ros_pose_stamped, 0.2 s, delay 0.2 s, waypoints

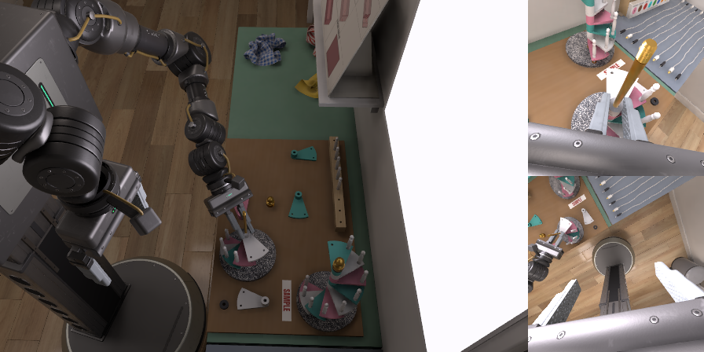R 369 -118 575, 0 0 -100, 0 -100 0, 110. L 448 151 151, 60 -48 -64, -62 -79 1, 18. Base. Camera 651 -323 1140, -17 54 -82, 96 29 -1
right_pose: {position: {x: 0.3689, y: -0.1177, z: 0.5752}, orientation: {x: 1.000, y: 0.000, z: 0.000, w: 0.000}}
right_gripper: {position: 0.1100}
left_pose: {position: {x: 0.4485, y: 0.1511, z: 0.1512}, orientation: {x: 0.857, y: -0.293, z: 0.400, w: 0.141}}
left_gripper: {position: 0.0184}
base: {forward: 0.0000, left: 0.0000, turn_left: 0.000}

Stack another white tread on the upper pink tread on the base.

right_pose: {position: {x: 0.3687, y: -0.1178, z: 0.5751}, orientation: {x: 1.000, y: 0.000, z: 0.000, w: 0.000}}
left_pose: {position: {x: 0.4488, y: 0.1513, z: 0.1482}, orientation: {x: 0.857, y: -0.294, z: 0.400, w: 0.141}}
left_gripper: {position: 0.0324}
base: {forward: -0.0005, left: 0.0000, turn_left: 0.000}
